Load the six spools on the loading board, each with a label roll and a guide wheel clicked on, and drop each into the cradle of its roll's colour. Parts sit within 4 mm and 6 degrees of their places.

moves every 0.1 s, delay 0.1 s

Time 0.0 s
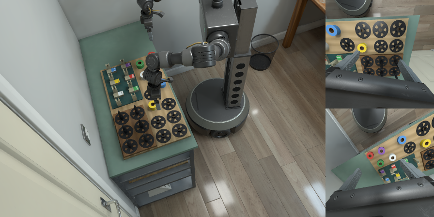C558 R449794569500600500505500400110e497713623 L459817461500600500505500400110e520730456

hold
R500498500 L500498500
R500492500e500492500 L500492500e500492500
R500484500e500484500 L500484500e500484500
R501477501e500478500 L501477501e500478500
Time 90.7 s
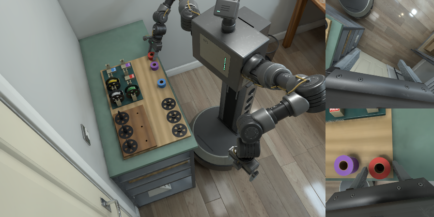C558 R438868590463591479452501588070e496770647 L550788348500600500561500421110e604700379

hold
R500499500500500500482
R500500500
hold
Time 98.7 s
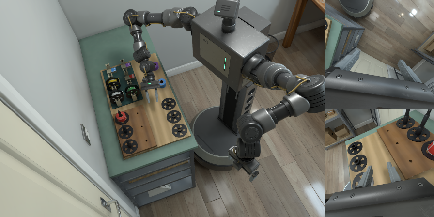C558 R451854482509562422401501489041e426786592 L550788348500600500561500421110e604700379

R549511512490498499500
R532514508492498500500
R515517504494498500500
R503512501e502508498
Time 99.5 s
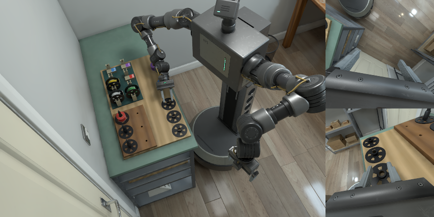C558 R468862487512550414401500485041e432798595 L550788348500600500561500421110e604700379

hold
hold
R499506501
R499513501
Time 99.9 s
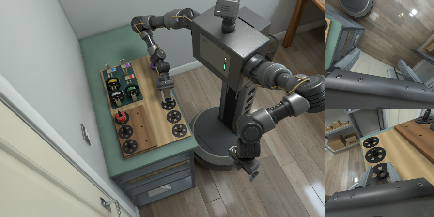C558 R468862487512550414401500485041e432798595 L550788348500600500561500421110e604700379

R500516501
R500514500
R501509500
hold
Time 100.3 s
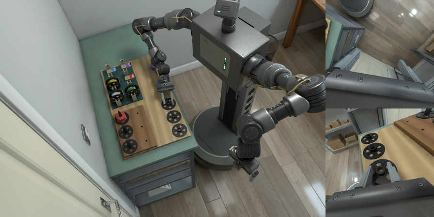C558 R468868487513550414401500485041e433801594 L550788348500600500561500421110e604700379

hold
R500500501501500500473
hold
hold
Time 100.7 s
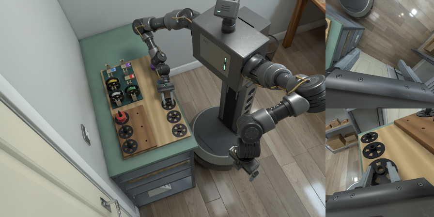C558 R468868487513551415401500485038e433801594 L551788348500600500561500421110e604700379

hold
hold
hold
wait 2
R499489499499502500500
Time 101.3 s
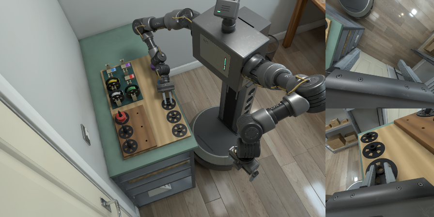C558 R468868487513551415401500485025e433801594 L550788348500600500561500421110e604700379

R496478498500504500500
R482473494500509500500
R466474490500514500500
R454478486500516499500e492487496
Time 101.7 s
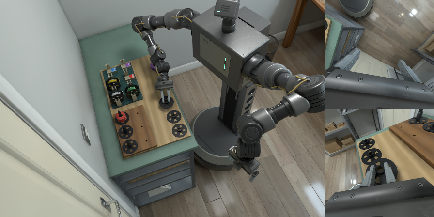C558 R461859485502550414400500497025e432797596 L551788348500600500561500421110e604700379

R448479484500517500500e490487492
R446481483500517500500e490489489
R447482484500517500500e491491489
R447481484500517500500e489489485
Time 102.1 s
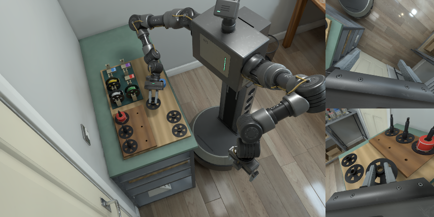C558 R440851478483551416402501521025e428792592 L550788348500600500561500421110e604700379

R446481484500518501500
R446481484500518500500
R447482484501517500500
R447481484501517500500
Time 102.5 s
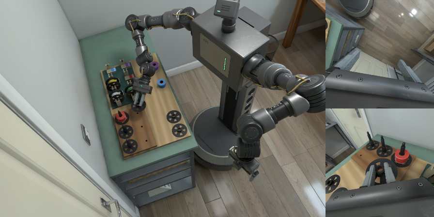C558 R418844471462551422410500544025e424788585 L550788348500600500561500421110e604700379

R447481484500517500500
R449482485500517500500
R453485486501515500500e489487472
R469497491501510501500
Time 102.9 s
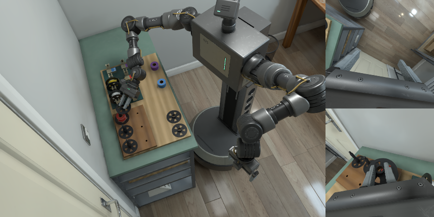C558 R399837465447551432421500561025e420785577 L550788348500600500561500421110e604700379

R485510496500505501500
R496513500500502500500
R499506501
hold
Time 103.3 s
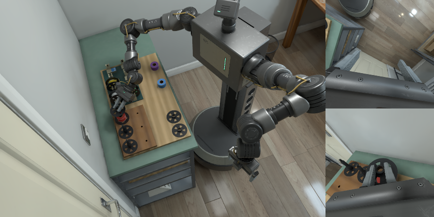C558 R393839463442551436426500567025e419785572 L550788348500600500561500421110e604700379

R501501500
hold
hold
hold
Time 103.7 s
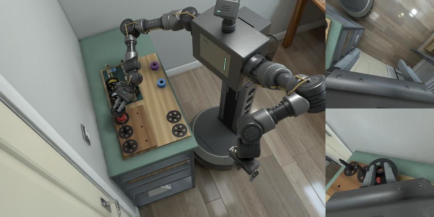C558 R393840463442551436426500567025e419785571 L550788348500600500561500421110e604700379

hold
hold
R501506500
R501512500
R501516500
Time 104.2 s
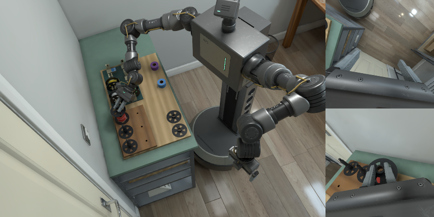C558 R393842463443551436425500567025e419786571 L551788348500600500561500421110e604700379

R500517501
R500519501
R500521500
R500522500
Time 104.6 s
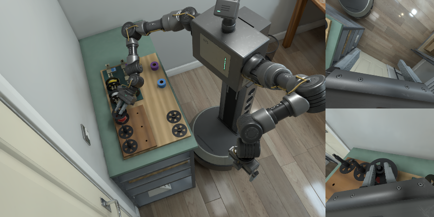C558 R393849464442551436426500567025e420790571 L550788348500600500561500421110e604700379

R500521500
R500520500501500499500
R500518500502500498500
R501522501504500497500
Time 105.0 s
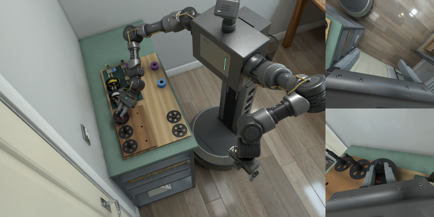C558 R393855463442550436426500567025e422794569 L551788349500600500561500421110e604700379

R501527501e500504492
R501527501505499496500e499502492
R501524501e500502496
R501516501503498497500e500502500
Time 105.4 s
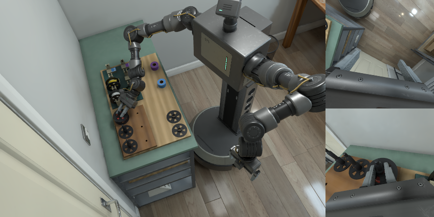C558 R393856463441550437427500568025e421794567 L552788349500600500561500421110e604700379

R501507501502498499500
R501500501501498499500
R501494501501499500500
R501492501
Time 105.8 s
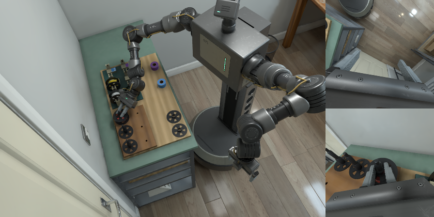C558 R393855463443551436425500567025e421794569 L550788348500600500561500421110e604701379

R501492500500500500500
hold
R500499501
hold
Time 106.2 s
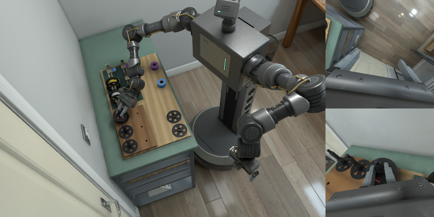C558 R393853463442551436425500567025e421793569 L551788348500600500561500421110e604700379

hold
hold
R500491500500501499500
R500482501499503497500
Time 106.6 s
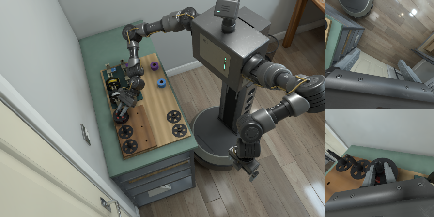C558 R393853463443551436426500567025e421792569 L550788348500600500561500421110e604700379

R500474504497507492500
R500473508495510488500
R500473513495512486500
R500475517495513485500
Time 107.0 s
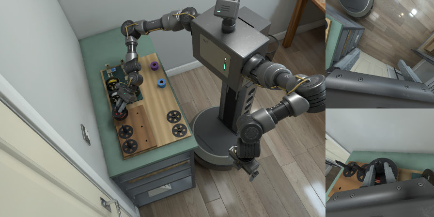C558 R393843466443555439434512574025e420788571 L550788348500600500561500421110e604700379

R499478520495513485500
R500481522495512485500
R500483523495512485500
R501485524494513485500
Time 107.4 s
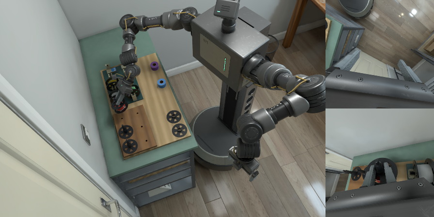C558 R393835474445563445452530582025e419780575 L550788348500600500561500421110e604700379

R501488526494513485500e502481513
R502490527495513485500
R502492529495512485500
R502494530495512485500
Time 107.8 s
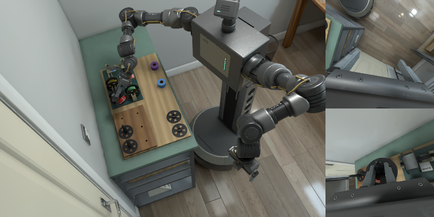C558 R393830484449570450475544586025e419773581 L550788348500600500561500421110e604700379

R502496531495512485500
R503496532494513485500
R503496532494513485500
R503496532494512485500
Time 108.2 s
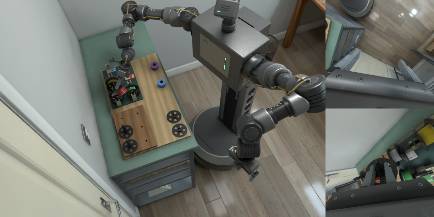C558 R394828497456576452501554584025e422769591 L550788348500600500561500421110e604700379

R503496531495512485500
R503497531495512485500
R503497530495512485500
R503497531495512485500
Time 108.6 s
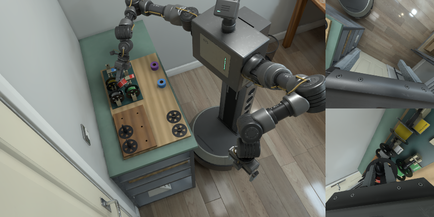C558 R396827512466582453530556577025e429766604 L550788348500600500561500421110e604700379

R504497531495512485500
R504499530494512486500
R504502529494512486500
R503505528495513485500
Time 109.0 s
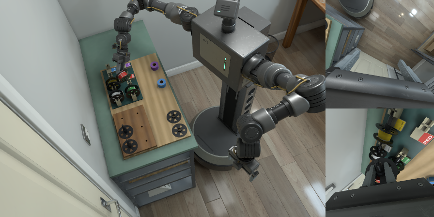C558 R397826523474584452551554567025e435764612 L550788348500600500561500421110e604700379

R503509526495512485500
R503513525495512485500
R504516523494512485500
R504519522494513485500
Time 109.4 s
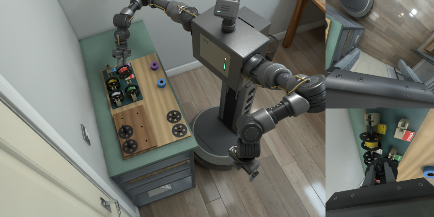C558 R398830533483585450572545552025e441763619 L550788348500600500561500421110e604700379

R504522518494512485500
R503526514495512486500
R502530508496510489500
R501532503497507492500
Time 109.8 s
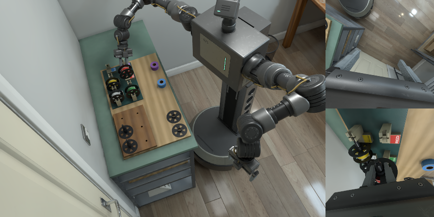C558 R399842540492583445589530534025e444764622 L550788348500600500561500421110e604700379

R501529501
R501524500
R501514500500500500500
R500506500
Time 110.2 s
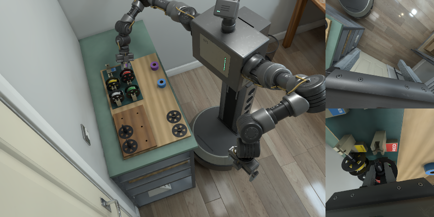C558 R400851540494583444591527531025e443766621 L550788348500600500561500421110e604700379

hold
R500500500
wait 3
R500504500
R499510500499501500500
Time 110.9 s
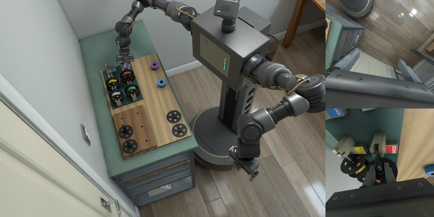C558 R399852541494583444591527531025e442767620 L550788348500600500561500421110e604700379

R499512500
R500511501
R500509500
R500509500
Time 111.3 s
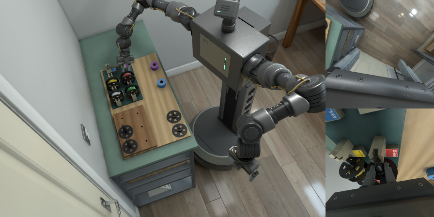C558 R399857541494583444591527530025e441768619 L550788348500600500561500421110e604700379

hold
hold
R500500500
hold
hold
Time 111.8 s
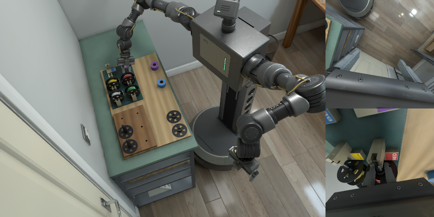C558 R399859541494583444591527530025e441769619 L550788348500600500561500421110e604700379

hold
R500499500500500500516
hold
hold
hold
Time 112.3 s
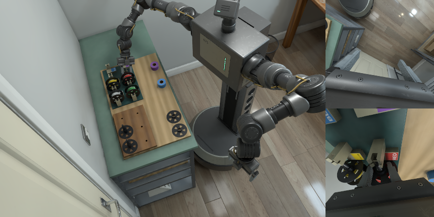C558 R399859541493583444591528530041e441769619 L550788348500600500561500421110e604700379

hold
hold
R501491506
R502481513500499500500
R502475517500496503500
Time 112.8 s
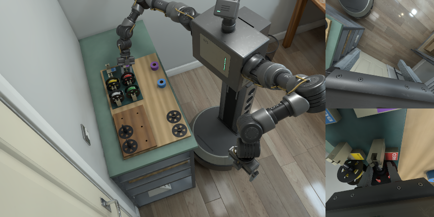C558 R399857542493583444591528530041e443767621 L550788348500600500561500421110e604700379

R502476515499492506500
R502481511499488509500
R503488507499485511500
R506495502499483512500
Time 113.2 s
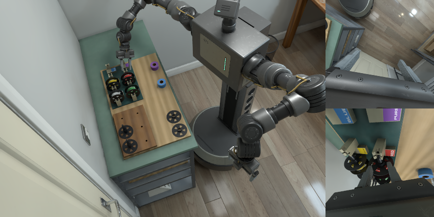C558 R400848548493581442584536541041e448763626 L551788349500600500561500421110e604700379

R510499499498483512500
R513501498498483512500
R514501498498484512500
R514501498498484512500
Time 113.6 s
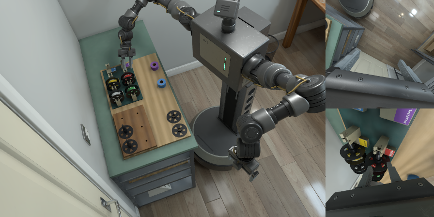C558 R404848548493579439564550558041e450761628 L550788348500600500561500421110e604700379

R514501497499484512503
R514502497499483512500
R514502497498483512505
R515502497498483512500
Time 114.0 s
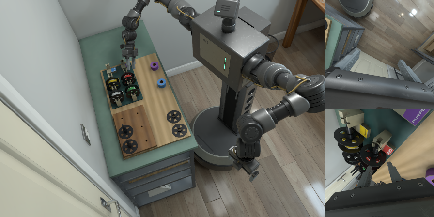C558 R410848546495576436539561569046e452760629 L550788348500600500561500421110e604700379

R515501497498484512503e506501504 Le500500500
R515501497498484512500
R515501497498484512504
R516501497499483512500
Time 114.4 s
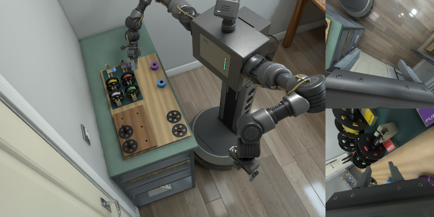C558 R416849545497574432511567573053e454760630 L551788348500600500561500421110e604700379

R515501497499484512503
R515501497499484512500
R516501497498483512503
R516501497498483512500
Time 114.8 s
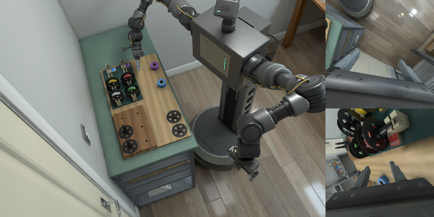C558 R422849544500572431482568571059e455760631 L550788348500600500561500421110e604700379

R516501497498484512504
R516502497499484512500
R517501497499483512503
R517501497498483512500
